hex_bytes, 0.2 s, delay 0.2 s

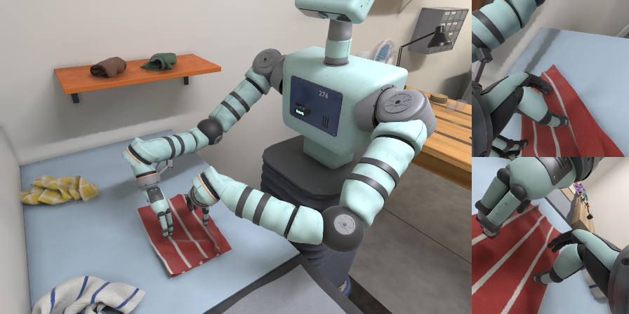R -177 577 556, 0 100 -1, 51 -1 -86, 57, tips 12 4 104, 18 74 105, 3 74 105. L -85 577 599, 0 100 1, 55 1 -83, 57, tips 13 -4 105, 18 -74 105, 3 -75 105. Base. Camera 1414, 2 53 85, 100 -3 0

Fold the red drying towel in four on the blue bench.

800800800800800800480800800800800800800800800800800800800800800800483800800800800800800800800800800800800
